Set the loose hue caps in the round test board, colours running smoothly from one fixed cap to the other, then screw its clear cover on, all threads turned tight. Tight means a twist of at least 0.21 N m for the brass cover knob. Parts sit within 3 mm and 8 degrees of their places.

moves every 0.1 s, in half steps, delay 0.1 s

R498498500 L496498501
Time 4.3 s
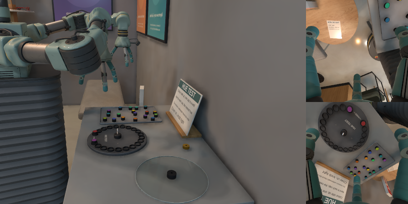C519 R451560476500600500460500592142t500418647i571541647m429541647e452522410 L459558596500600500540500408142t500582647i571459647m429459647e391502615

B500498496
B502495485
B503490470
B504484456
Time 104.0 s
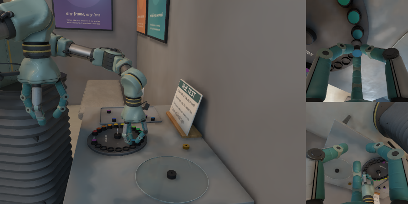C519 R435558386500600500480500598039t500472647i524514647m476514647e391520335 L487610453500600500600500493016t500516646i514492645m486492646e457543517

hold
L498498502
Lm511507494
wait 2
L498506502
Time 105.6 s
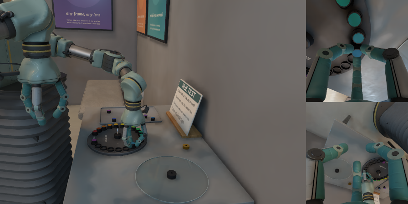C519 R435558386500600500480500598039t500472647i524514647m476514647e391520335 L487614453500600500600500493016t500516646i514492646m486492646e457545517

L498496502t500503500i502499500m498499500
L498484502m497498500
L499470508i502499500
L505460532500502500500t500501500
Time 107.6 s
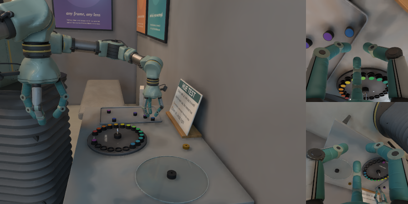C519 R435558386500600500480500598039t500472647i524514647m476514647e391520335 L506608522500600500595500470028t500522647i519489646m481489647e451537566

L505516528500506500500
L502510514
hold
hold
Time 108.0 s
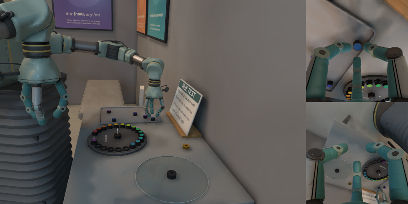C519 R435558386500600500480500598039t500472647i524514647m476514647e391520335 L507611527499600500594500467028t500522647i519489646m481489647e450538567

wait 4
L498496498
hold
hold
L498498500
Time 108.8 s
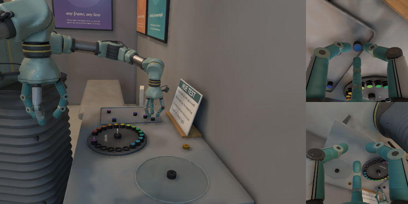C519 R435558386500600500480500598039t500472647i524514647m476514647e391520335 L507611527500600500594500467028t500522647i519489646m481489647e450538567

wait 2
L498510498
L498522498
L498528498
L498524500t500495500i497501501m504502500
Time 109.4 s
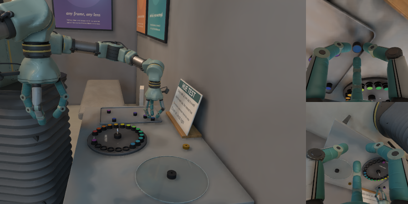C519 R435558386500600500480500598039t500472647i524514647m476514647e391520335 L507614526500600500594500467028t500522647i519489646m481489647e450540566

L498514500t500494500i497502501m505503500
L498506500500502498500t500494500i496502501
Lt500498500i497502500
L496496501t500496498i494503497m506503497
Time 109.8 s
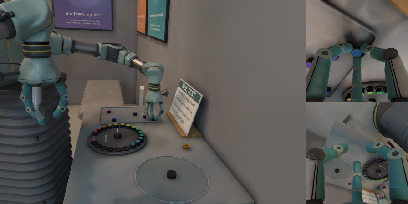C519 R435558386500600500480500598039t500472647i524514647m476514647e391520335 L507616526500600500594500466019t500516647i516491647m485491647e450541566

L496482501500500500500t500492496i489506494m511506494
L495466497t500489494i486508492m514508492
L490450475
L481444448500502500500
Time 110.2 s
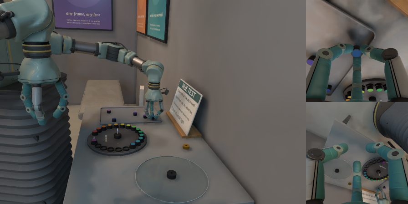C519 R435558386500600500480500598039t500472647i524514647m476514647e391520335 L507612525500600500594500466015t500515646i514492646m486492646e450539566

L469454416500504500500t500491496
L461466391500506500500
L455482378500506500500
L454490374500506500500e526510427
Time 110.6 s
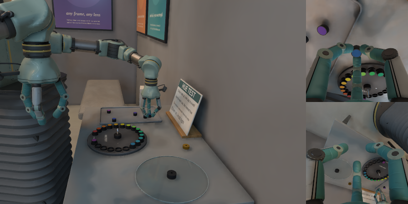C519 R435558386500600500480500598039t500472647i524514647m476514647e391520335 L501606509500600500593500463015t500515646i514492646m486492646e453536560

L454496372500506500500
L454498372500508502500
L454498372500508500500
L454498372498508500500
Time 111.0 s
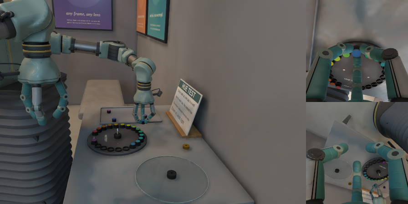C519 R435558386500600500480500598039t500472647i524514647m476514647e391520335 L493606486500600500591500459015t500515646i514492646m486492646e457537546

L454498372498506500500
L454498374498506500500
L455498380500506500500
L459502389500506500500
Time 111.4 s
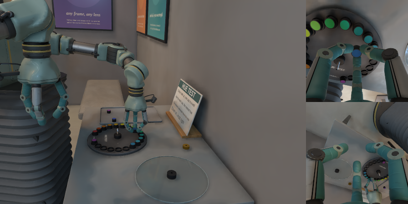C519 R435558386500600500480500598039t500472647i524514647m476514647e391520335 L486606464500600500590500456015t500515646i514492646m486492646e459538529

L466508408500506500500
L471514428
L482518454
L487518474
